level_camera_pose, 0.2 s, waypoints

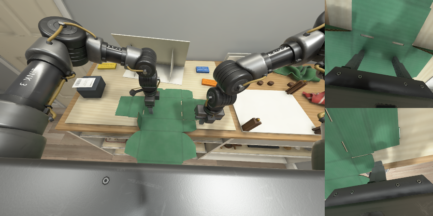R 198 525 253, -3 100 1, 100 3 -5, 0. L -60 552 370, 0 100 0, 5 0 100, 80. Base. Head 2 57. Camera 578, 0 84 54, 100 0 0
R549631313497600501600503495000 L485638342500600500505500600080 B500500500 E500500

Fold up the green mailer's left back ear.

R550633315497600500600503495000 L485641342500600500505500600080
